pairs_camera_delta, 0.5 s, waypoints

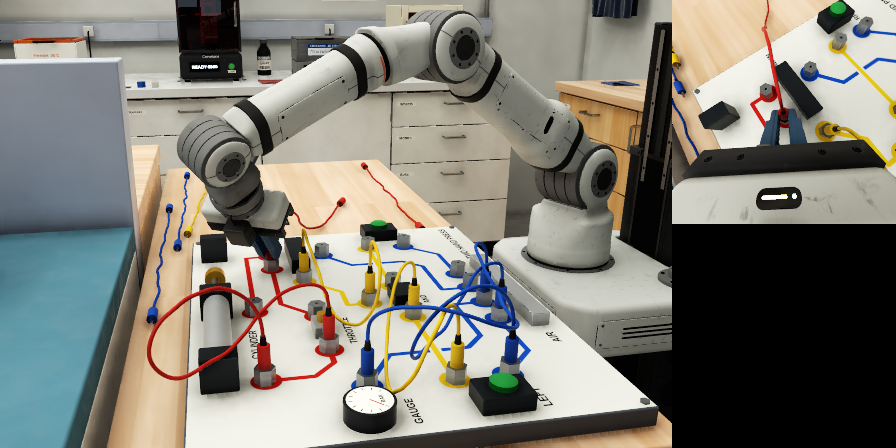R -99 35 995, 21 55 81, 94 10 -32, 12. Base. Camera 402, 0 -95 -31

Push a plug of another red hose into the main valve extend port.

position x=-1 y=-1 z=-2 grip=+15 | base forward=+0 left=+0 turn_left=+0.0
